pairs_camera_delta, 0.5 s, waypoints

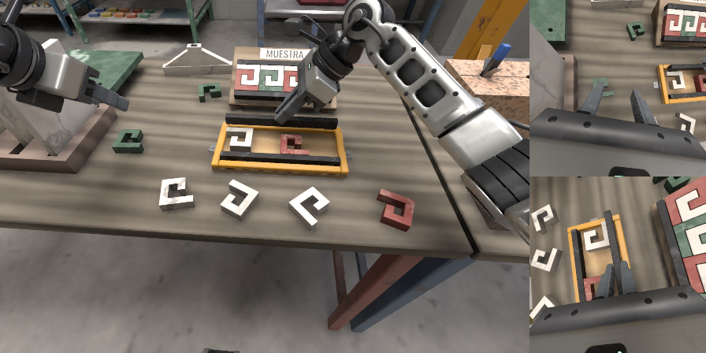R 35 -126 518, -57 49 65, 8 -76 64, 13. L -264 -128 428, 21 6 98, 94 25 -21, 48. Base. Camera 378, 0 -65 -76

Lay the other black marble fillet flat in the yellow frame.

R: position x=+4 y=+1 z=+6 rotation rx=+0.0 ry=+0.0 rz=+0.1 grip=-13 | L: position x=+0 y=+0 z=+0
